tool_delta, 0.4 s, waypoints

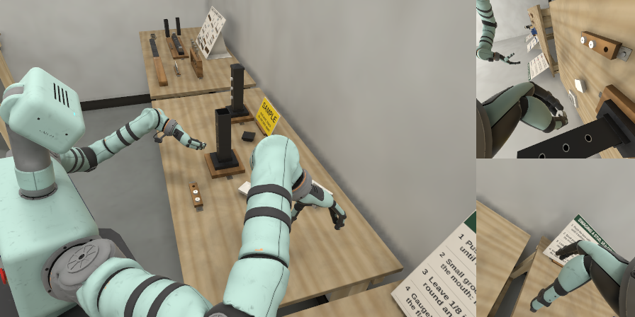R 163 517 447, 0 100 0, 100 0 -2, 81, tips 13 -10 103, 18 89 104, 3 90 105. L -133 699 979, 78 53 33, -45 10 89, 11, tips 13 -26 104, 18 -49 105, 3 -50 105. Base. Camera 850, 0 61 79, 100 -1 0

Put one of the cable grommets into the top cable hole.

R500500500t500500500 L464515501508466509489t500490497i499506498m500504499
